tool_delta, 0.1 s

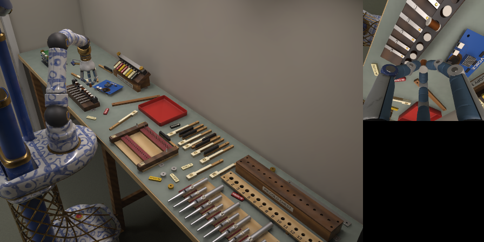R -555 1035 1913, 0 100 -1, 71 1 70, 12, tips 0 -15 146, 13 7 146, -12 7 146. Base. Camera 1153, -1 57 82, 100 2 0

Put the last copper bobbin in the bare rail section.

R552498501500501505488t500508496i489494494m511494494 B500500500
